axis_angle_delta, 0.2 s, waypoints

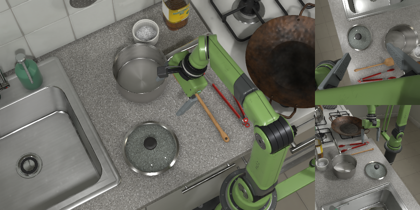R 314 94 245, 8 38 -92, 100 1 9, 104. Camera -203 391 1572, 35 -17 -92, -47 -88 -1

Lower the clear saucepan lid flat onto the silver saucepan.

position: -2.4 4.6 -8.5; rotation: 0.99 0.17 -0.02 18.3
